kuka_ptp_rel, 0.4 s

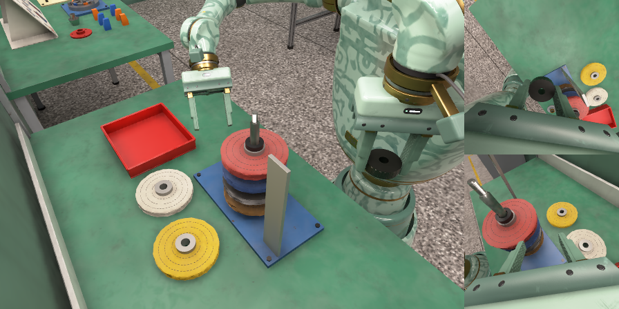R joints 80 58 -79 116 -94 54 -45, 474 -120 204, 16 72 -68, 98 -21 2, 66. L joints 155 55 -122 131 155 -102 155, 342 234 346, -1 0 -100, 85 -52 -1, 45. Torso joints 293. Base. Camera 642 450 675, -25 -67 -70, -92 38 -4

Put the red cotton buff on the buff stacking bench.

R: PTP_REL {A1 1.38, A2 -7.48, A3 -0.54, A4 1.77, A5 2.30, A6 5.84, A7 -7.99}
L: GRIP(35.1)
